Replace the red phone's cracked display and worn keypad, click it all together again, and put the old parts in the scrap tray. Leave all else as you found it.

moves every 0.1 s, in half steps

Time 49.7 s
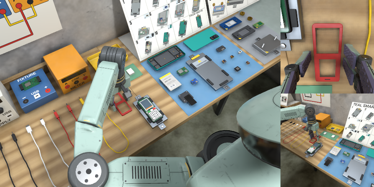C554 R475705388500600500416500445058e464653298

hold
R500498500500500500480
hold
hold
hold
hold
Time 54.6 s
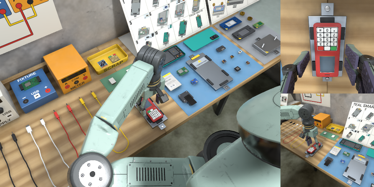C554 R504697377500600500417500444063e466644295

R502440494500500500540
R511428483500500500540
R520424472500500500540
R525430465500500500532e517468479
R523444466e517472479
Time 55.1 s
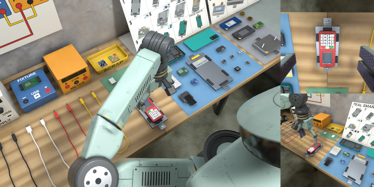C554 R509677371500600501417500444109e470637292

R517462475
R511476485
R506488492
hold
hold
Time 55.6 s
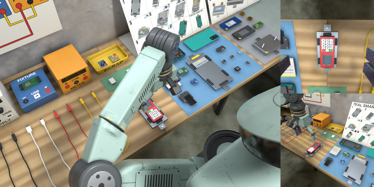C554 R511672368500600501417500444120e472634289

hold
hold
hold
hold
hold
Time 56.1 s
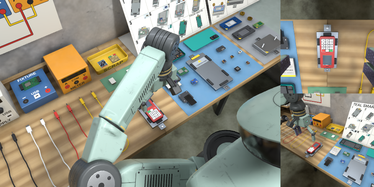C554 R511672368500600501417500444120e471634289

hold
